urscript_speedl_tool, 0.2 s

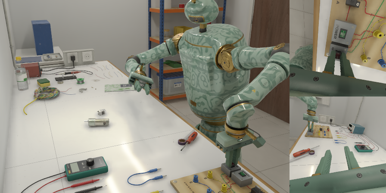R -11 413 1198, 13 15 -98, -90 -40 -18, 34. L 286 535 813, 4 99 14, -92 9 -37, 14. Camera 592, 0 35 94, 100 1 0

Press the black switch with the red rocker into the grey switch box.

speedl(in_tool([0.000, 0.000, 0.001, 0.00, 0.00, 0.00]), a=5) # right
rq_move(177) # right
speedl(in_tool([-0.012, -0.009, 0.011, -0.30, 0.43, 0.00]), a=5) # left
rq_move(255) # left
